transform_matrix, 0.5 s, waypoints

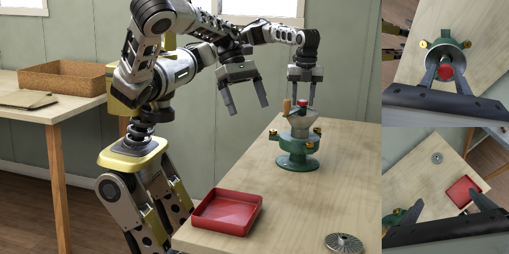R 366 -152 1092, 44 -25 -86, -50 -87 0, 110. L 464 198 1026, 0 0 -100, 97 26 0, 44. Base. Camera 637 -1287 1425, -34 88 -32, 93 36 0
right matrix: 0.749 -0.499 0.437 0.366 -0.431 -0.867 -0.252 -0.152 0.504 0.001 -0.864 1.092; gripper: 0.110
left matrix: -0.256 0.967 0.000 0.464 0.967 0.256 -0.001 0.198 -0.001 0.000 -1.000 1.026; gripper: 0.044
base: 0.000 0.000 0.000

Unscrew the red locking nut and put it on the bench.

right matrix: 0.749 -0.499 0.436 0.366 -0.431 -0.866 -0.253 -0.152 0.504 0.001 -0.864 1.092
left matrix: 0.749 0.662 -0.002 0.464 0.662 -0.749 0.000 0.198 -0.002 -0.001 -1.000 1.025
